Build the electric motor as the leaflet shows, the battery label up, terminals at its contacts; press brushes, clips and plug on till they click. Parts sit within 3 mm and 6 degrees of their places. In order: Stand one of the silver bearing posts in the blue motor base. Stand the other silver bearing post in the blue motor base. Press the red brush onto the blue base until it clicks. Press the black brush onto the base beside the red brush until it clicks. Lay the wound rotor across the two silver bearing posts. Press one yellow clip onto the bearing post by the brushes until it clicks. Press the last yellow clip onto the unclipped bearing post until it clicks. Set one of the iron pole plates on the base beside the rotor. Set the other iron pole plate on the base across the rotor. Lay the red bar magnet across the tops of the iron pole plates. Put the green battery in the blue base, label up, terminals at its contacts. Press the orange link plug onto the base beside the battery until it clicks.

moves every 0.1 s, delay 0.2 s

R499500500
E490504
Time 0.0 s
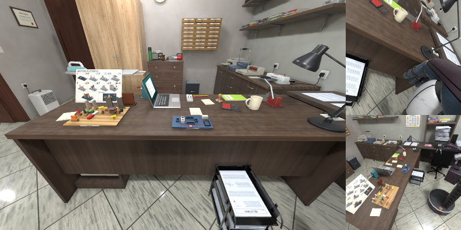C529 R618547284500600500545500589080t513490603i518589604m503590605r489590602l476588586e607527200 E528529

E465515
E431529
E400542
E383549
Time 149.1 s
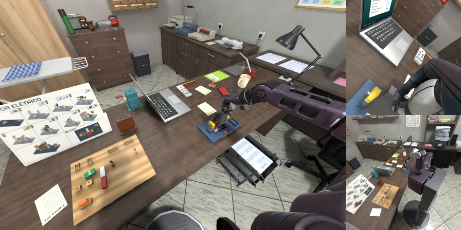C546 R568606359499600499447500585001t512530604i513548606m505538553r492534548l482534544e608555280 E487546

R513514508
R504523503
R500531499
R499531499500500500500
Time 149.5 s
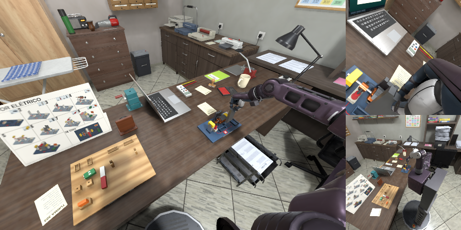C546 R577611365500600500447500585001t512530604i513548606m505538553r492534548l482534544e606556283 E487546

R499525499
R499514499
R499505498e500498502
hold
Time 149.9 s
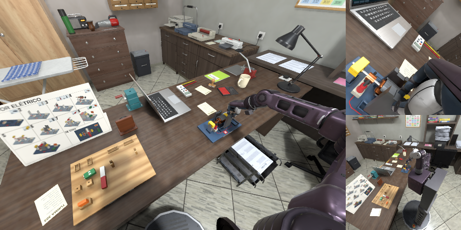C546 R578623365500600500447500585001t512530604i513548606m505538553r492534548l482534544e605559284 E487546

hold
R499498499
Rt504521491r500501499l500501499
R498500500
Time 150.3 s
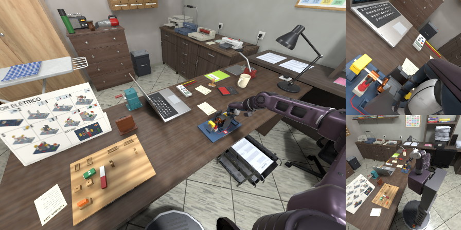C546 R578623365500600500447500585001t512530604i513548606m505538553r492534548l482534544e605558285 E487546

R496501500501501500500
R495502501
R496502501501502500500
R497503501
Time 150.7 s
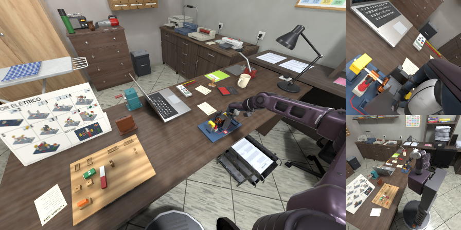C546 R577624365500600500448499585001t513530604i513549606m505538553r492535547l482535543e604558285 E487546

R497503500501501501500
R498503499
R498503499
R499504499
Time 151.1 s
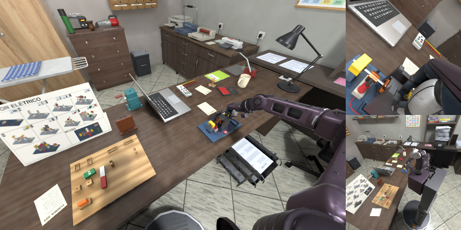C546 R576626366499600501449498586001t513530604i513549606m505538553r492535547l482535543e604559286 E487546

R500504499
R500504499
R500504499
R500504499
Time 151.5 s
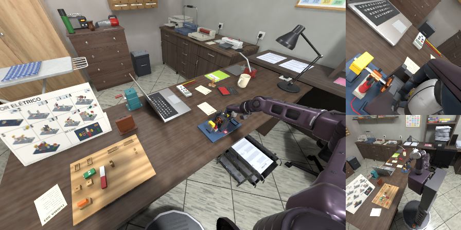C546 R576628366499600502449498586001t513530604i513549606m505538553r492535547l482535543e604560287 E487546

R499503499
hold
hold
R499500499
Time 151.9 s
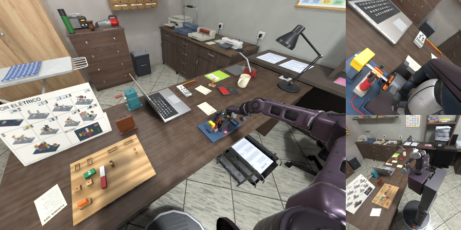C546 R576630367499600502450498586001t513530604i513549606m505538553r492535547l482535543e603560287 E487546

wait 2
R499501499t502511497i502489496
R499500499t499500500i500499500
Rt500498500i500502500
R499498499t500496500i499504500
R499492499t500490499i499510499m500500502r500500501l500500501
R498484499t500488500i499513499m500501503r500498503l501498502
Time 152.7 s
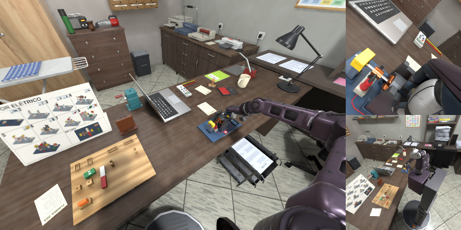C546 R577630367499600502449498586004t512528605i513550606m505538553r492535547l482535543e603560287 E487546

R492480496500499500500t500492500i500509500m500500504r500499505l500498504
R483481492500497500500i500504500m500497505l500499503
R470484487500494500500m500498506r500500502l500500502
R459487482500492499500i500499500m500500504r500500502l500501503
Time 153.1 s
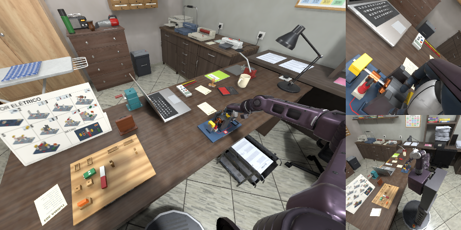C546 R576626366499600502449498586019t512518605i512562605m505538556r492534550l482533545e604559286 E487546

R451490478499490500500m500501503
R447491477499489500500
R446494476500487500500r500500502l500500501
R446495476500486500500
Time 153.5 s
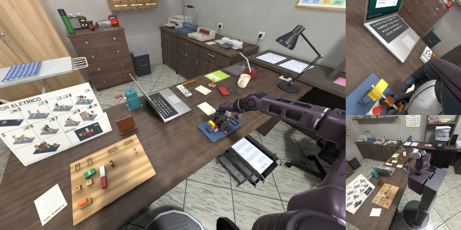C546 R558620358499600501439499579019t512517605i513562605m505537561r492534553l482534549e605557285 E487546

R445497475499485500500r500500502l501499501
R446497476499485500500
R446498476500484500500
R446498476500483501500
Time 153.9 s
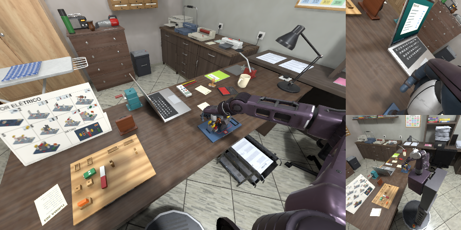C546 R537618349500600501425499566019t512517605i513561605m505537562r492534555l482533550e601557291 E487546

R446499476500483500500
R446500476499482500500
R446501476499482500500
R446501476500482500500
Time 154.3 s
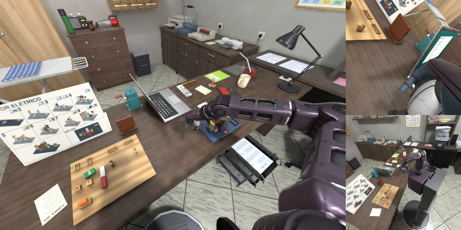C546 R516618339500600501412499547019t512517605i513561605m505537562r492534555l483533550e592558300 E487546

R445501475500482500500
R445502475500481500500
R446502475500482500500
R446503476500482501500
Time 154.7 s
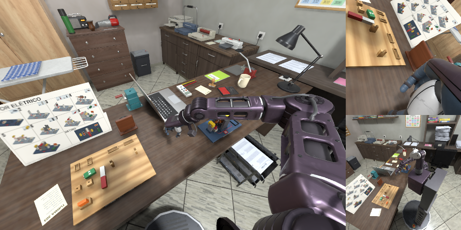C546 R494618329500600500403500523019t512517605i513561605m505537562r492534555l483533550e578560311 E487546

R446504475500482501500
R447505476500483500500
R446505475500483500500
R446506475500484500500e436476512
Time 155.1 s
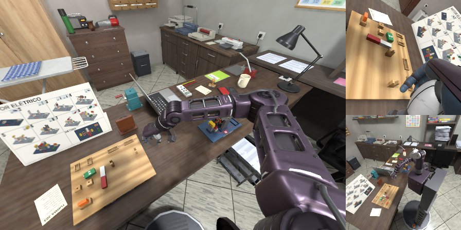C546 R473620320500600500400500498019t512517605i513561605m505537562r492534555l483533550e558563319 E487546

R447508476500485500500e435476507
R448508478501486500500
R448511476500486500500
R449513477500487501500
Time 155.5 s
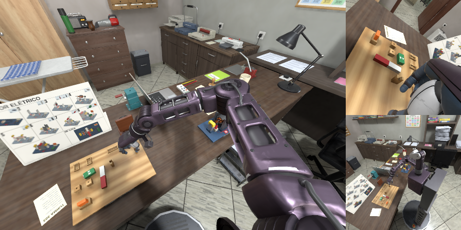C546 R452621310501600500403501475019t512517605i513561605m505537562r492534555l483533550e534557321 E487546

R449517476501488501500
R451521478501489500500e451533480
R461526482501491500500e462541477
R473530488500493500500e474543477
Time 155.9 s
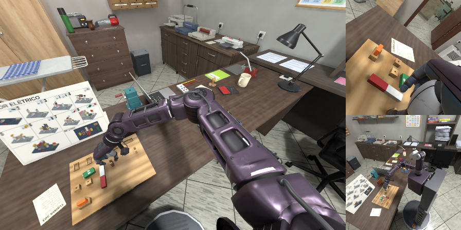C546 R432627301501600500409501458019t512517605i513561605m505537562r492534555l483533550e513567316 E487546

R487528494e487536482
R496521498e497525489
R500511500e502513495
R501504500
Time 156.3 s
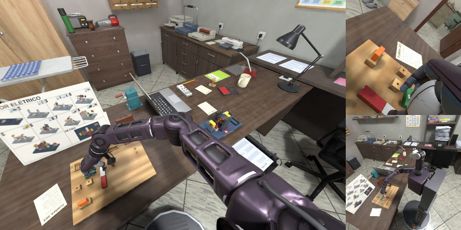C546 R422638296501600499413501451019t512517605i513561605m505537562r492534555l483533550e506583308 E487546

hold
hold
hold
R500506500
R501512500501501501500e502511496
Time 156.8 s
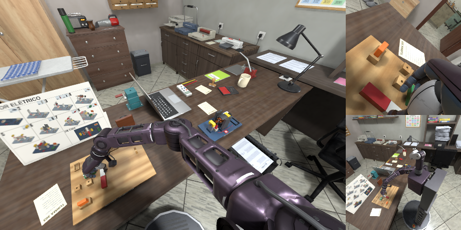C546 R422640296501600500413501451019t512517605i513561605m505537562r492534555l483533550e506584308 E487546

R501516499e503517493
R500516499500501501500
R500515500
R500511500
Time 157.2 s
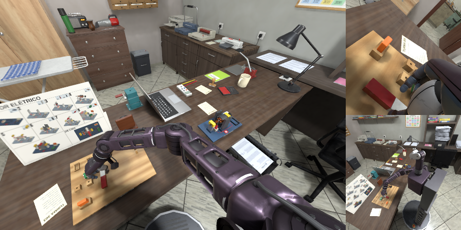C546 R422646297500600500412500452019t512517605i513561605m505537562r492534555l483533550e506589306 E487546

R500506499
hold
hold
hold
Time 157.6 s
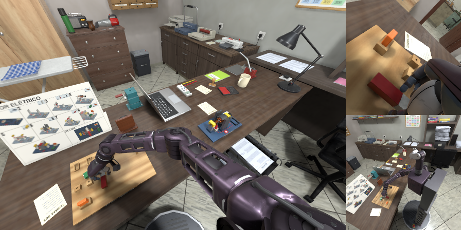C546 R423649297500600500412500452019t512517605i513561605m505537562r492534555l483533550e506591304 E487546

Rt500505500i500494500
hold
Rt500505500i500494500
Rt500505500i500494500
Rt500504500i500494500
Rt500504500i500498500
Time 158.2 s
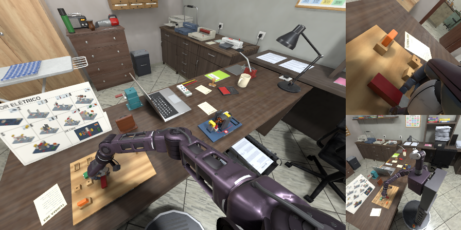C546 R422649297500600500412500452011t513522605i513556606m505537562r492534555l483533550e506591304 E487546

Rt500501500i501497499
Rt501507498i502491497m500500499r500500499l500500499
Rt501513496i502484495m500500497r500500497l500500498
Rt502517494i503482493
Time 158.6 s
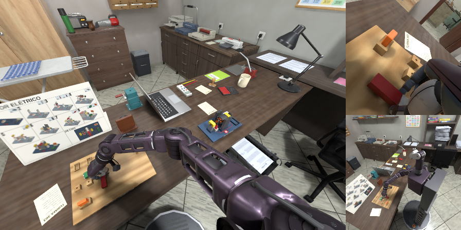C546 R422649297500600500412500452008t513524605i513554606m505537562r492534555l483533550e506591304 E487546

R500496499i503483494m500500497l500500498
R500488499i503483494m500500497r500500498l500500498
R505482495r500500498
R514482488500501500500m500500497r500500498l501500498
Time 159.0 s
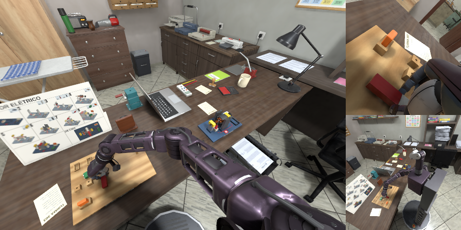C546 R423647296500600500412500452007t513525604i514552605m505537558r492534552l482533547e507590305 E487546

R527483481e529499514
R538484478500501500500m500500498r499500498l500501498e539505512
R547486481500501500500m500500498r499500498l500500498
R554487487500502500500
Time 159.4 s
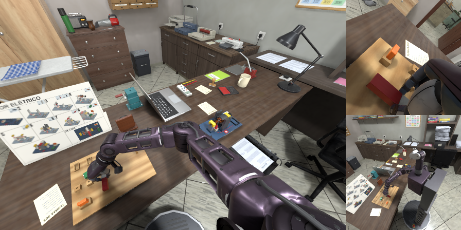C546 R432640290500600501412500453007t513525604i513552606m506537555r492534550l483533545e517589310 E487546

R556488497m500500498r500501498l500501498
R556489508499502499500
R554490519499502499500
R551491527500502499500
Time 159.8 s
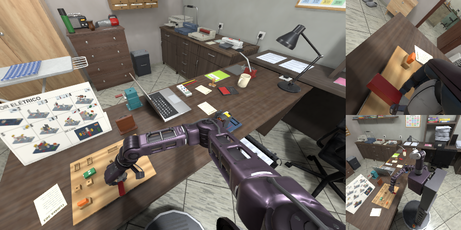C546 R453636289499600501410500456007t513525604i513552606m506537553r492534548l482534543e538589314 E487546

R548491532500502499500
R546491535m500501500r500501499
R543491535500501500500
R538491530500501500500
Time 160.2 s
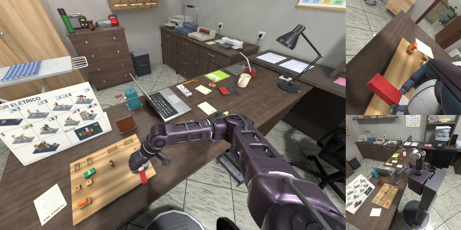C546 R473632301500600501409500458007t513525604i513552606m506537553r492535547l482535543e559583314 E487546

R532493522
R524494514e520489495
R514496506
hold
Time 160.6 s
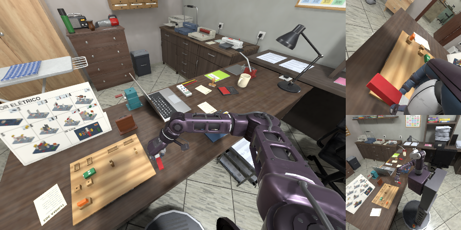C546 R486630311499600500409499459007t513525604i513552606m506538553r492535547l482535543e571579311 E487546

hold
R499499499
hold
hold
B502495502
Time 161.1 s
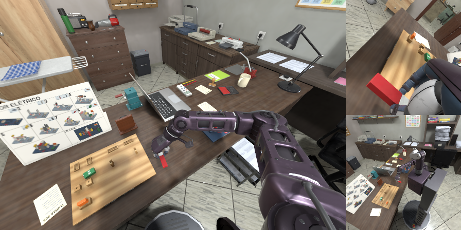C546 R488629312499600500409500459007t513525604i513552606m506538553r492535547l482535543e573578311 E487546

B505487504
B509476507
B512467510
B516458513
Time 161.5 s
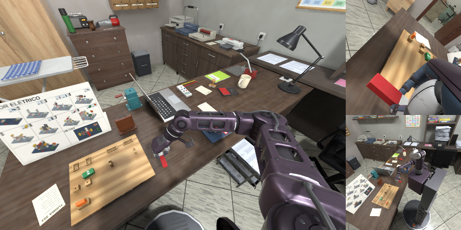C546 R489629312500600501409500459007t513525604i513552606m506538553r492535547l482535543e574578311 E487546

B518451515
B521445517
B523440519
B524438519
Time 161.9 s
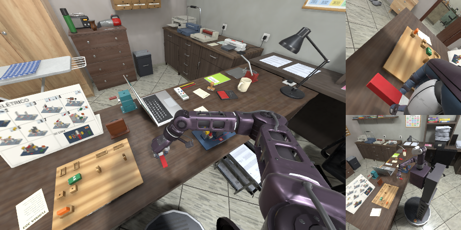C546 R488629312500600501409500459007t513525604i513552606m506538553r492535547l482535543e573578311 E487546

B524437520
B524438519
R498499499 B523439519
B521444517
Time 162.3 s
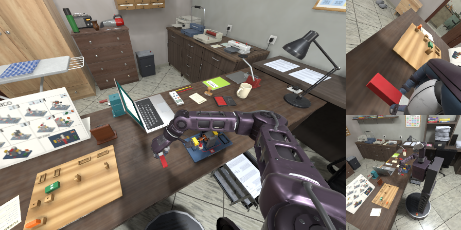C546 R488629312499600501409500459007t513525604i513552606m506538553r492535547l482535543e573578311 E487546

B520449516
B517456514
B514464512
B510473508
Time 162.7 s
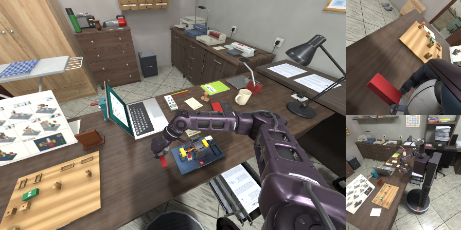C546 R488629312499600500409500459007t513525604i513552606m506538553r492535547l482535543e572578310 E487546

B506483505
hold
hold
hold
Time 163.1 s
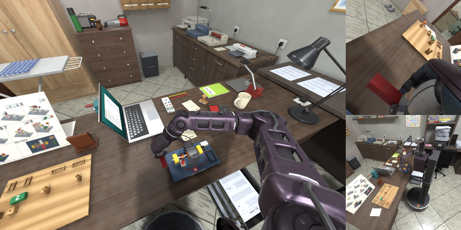C546 R487629311499600500409500459007t513525604i513552606m506538553r492535547l482535543e571578310 E487546

hold
R501499500500501500500
R501499500
hold
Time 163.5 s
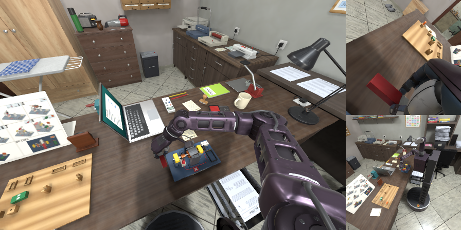C546 R488629312500600500409500459007t513525604i513552606m506538553r492535547l482535543e573578311 E487546

hold
R506493500
R514487502
R525481504
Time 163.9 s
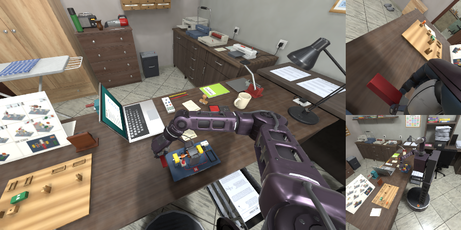C546 R489628312500600500408500460007t513525604i513552606m506538553r492535547l482535543e574577310 E487546

R534478506500501499500
R542476507
R547477508
R548483508500500499500
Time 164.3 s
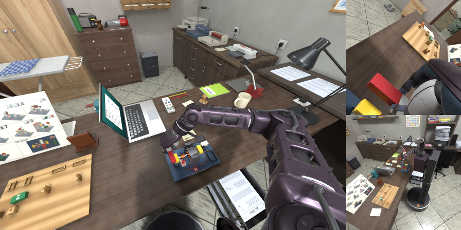C546 R502620315500600501408500461007t513525604i513552606m506538553r492535547l482535543e584572305 E487546

R545489509500500498500
R535501507
R523509505
R511515501
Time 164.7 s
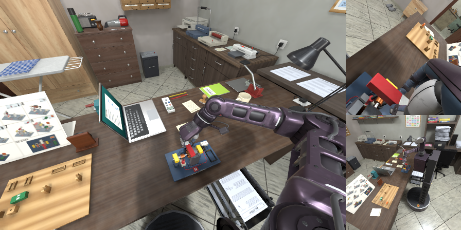C546 R519616319501600501408501461007t513525604i513552606m506538553r492535547l482535543e595568296 E487546

R503515500
R500509499
R499503499
hold
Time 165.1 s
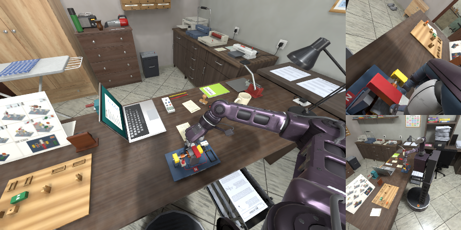C546 R523622319502600501408502461007t513525604i513552606m506538553r492535547l482535543e597569294 E487546

hold
hold
hold
R498499500
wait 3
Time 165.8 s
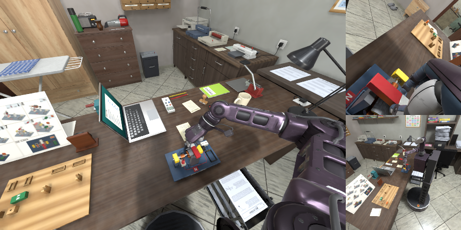C546 R522622319502600501408502461007t513525604i513552606m506538553r492535547l482535543e596569295 E487546

hold
R499501499500501500500t503516495r500501500
R500503500e500499500
R500505500e501497500
R500504500500500501500e500499500
R499504499
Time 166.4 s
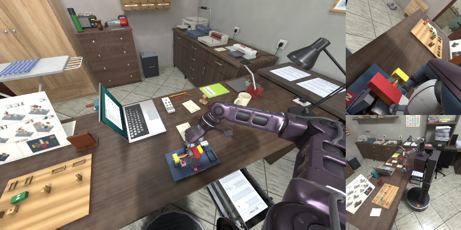C546 R522623319502600501408502461007t514525604i513552606m506538553r492536547l482535543e596569295 E487546

R499504499
R499505498
R499504499
R499503499
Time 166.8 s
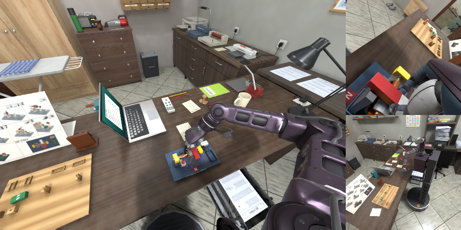C546 R522625319500600501408501462007t514525604i513552606m506538553r492536547l482535543e596570295 E487546

hold
R499499499
hold
hold
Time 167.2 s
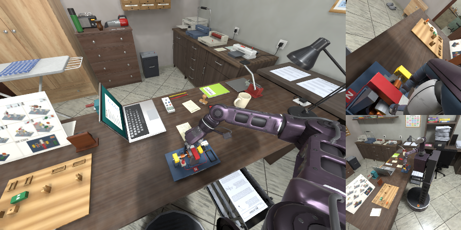C546 R522625319500600501408501461007t514525604i513552605m506538553r492536547l482535543e596570295 E487546

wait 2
Rt501517494
Rt500509497i501491497
Rt500501500i500499500
R499499500t500498500i500502500
R499498500t500496500i500504500
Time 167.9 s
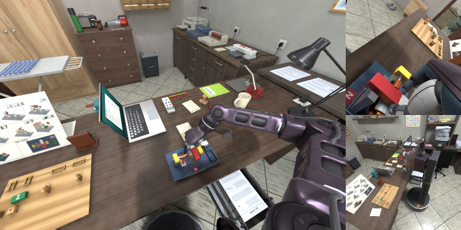C546 R522625319501600501408501461008t514524604i513552605m506538553r492536547l482535543e596570295 E487546

R499495500t500492500i500509500m500500502r500500501l500500501
R499489499500501500500i500509500m500498503r500499503l500499503
R495485500500503500500t499496500i500506500m500500505l500498505
R486484503500507500500i500501500m500500505r500498505
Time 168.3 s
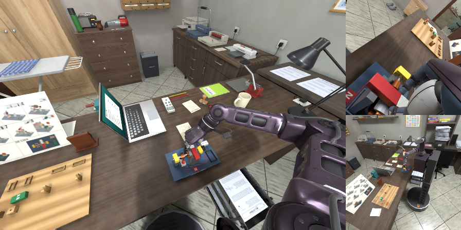C546 R522624319501600501408501462016t514519605i513559606m506538554r492536547l482535543e596569295 E487546

R475488506500511500500m500500505r500500503l500500503
R467494508499515500500m500499504r500500503l500500502
R464498508499518500500r500500503
R464501508500520500500r500500502l500500501
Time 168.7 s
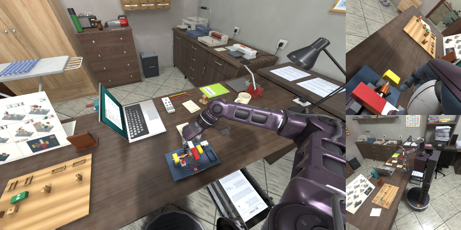C546 R517619321501600500405501470020t513516605i513562606m506537559r492534552l482533548e595568297 E487546

R466502508501520500500m500500501l501500501
R467502507500521501500r500499501
R467503507500521501500
R468503507500521501500
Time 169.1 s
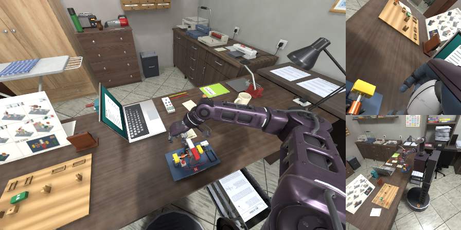C546 R504619324501600499400501495020t513516604i513561606m506536562r492535554l482533549e587570303 E487546

R467503508501521500500e475505515
R465503508501521500500
R464503508501519500500
R464503508500518501500
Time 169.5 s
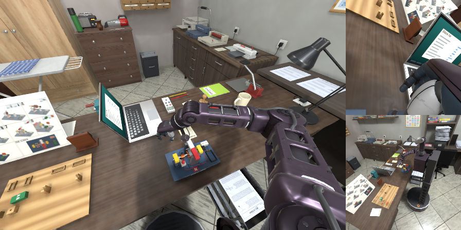C546 R489620328500600499404500527020t513516604i513561606m506536562r492534555l482533550e575573311 E487546

R468503508500515501500
R474501506500510500500
R482500503501506500500
hold
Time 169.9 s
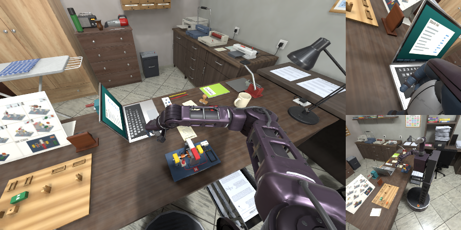C546 R476622331499600498413500549020t513516604i513561606m506536562r492534555l482533550e563577315 E487546

hold
R500500499
hold
hold
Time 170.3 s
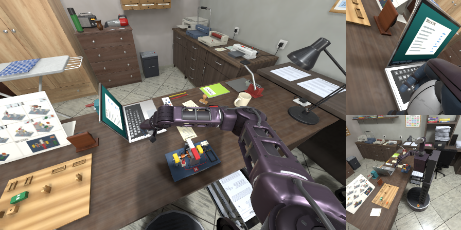C546 R473622332499600499414500552020t513516604i513561606m506536562r492534555l482533550e560578315 E487546

hold
hold
R500500499
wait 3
B500502500
B498508502
B495518505
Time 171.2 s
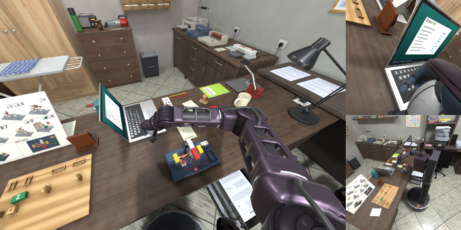C546 R473622332499600499414500552020t513516604i513561606m506536562r492534555l482533550e560578315 E487546

B493529508
B491538511
B488546513
B486554515
